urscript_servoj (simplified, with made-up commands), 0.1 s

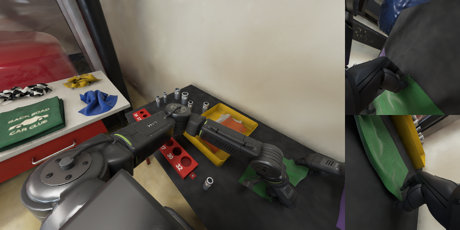R joints 78 57 -92 81 112 -42 -72, 602 -282 23, 33 -8 -94, 26 96 1, 18, tips 12 18 105, 13 61 106, 5 37 62, -8 34 55, -18 33 50. L joints 73 6 -91 96 70 -50 -18, 402 -181 27, 25 -7 -97, 26 97 0, 0, tips 12 -31 104, 14 -44 104, 6 -38 53, -9 -36 47, -18 -35 42. Torso joints 591. Base. Head 36 44. Camera 120 47 516, 58 43 -69, 59 -81 0
right: servoj([1.3626, 0.9994, -1.6017, 1.4100, 1.9515, -0.7293, -1.2495])
right: rq_move(197)
right: set_thumb([0.012, 0.018, 0.105])
right: set_index([0.013, 0.061, 0.106])
right: set_middle([0.005, 0.037, 0.062])
right: set_ring([-0.008, 0.034, 0.055])
right: set_little([-0.018, 0.033, 0.050])
left: servoj([1.2816, 0.1062, -1.5819, 1.6789, 1.2135, -0.8704, -0.3216])
left: rq_move(255)
left: set_thumb([0.012, -0.031, 0.104])
left: set_index([0.014, -0.044, 0.104])
left: set_middle([0.006, -0.038, 0.053])
left: set_ring([-0.009, -0.036, 0.047])
left: set_little([-0.018, -0.035, 0.042])
set_torso([0.591])
set_base([0.000, 0.000, 0.0000])
set_head([0.6313, 0.7616])

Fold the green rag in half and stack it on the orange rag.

right: servoj([1.3947, 1.0087, -1.6025, 1.4368, 1.9281, -0.7478, -1.2100])
right: rq_move(184)
right: set_thumb([0.012, 0.014, 0.105])
right: set_index([0.012, 0.064, 0.106])
right: set_middle([0.005, 0.036, 0.062])
right: set_ring([-0.009, 0.034, 0.055])
left: rq_move(254)
left: set_thumb([0.014, -0.043, 0.100])
left: set_index([0.016, -0.033, 0.099])
set_base([0.000, 0.000, 0.0002])
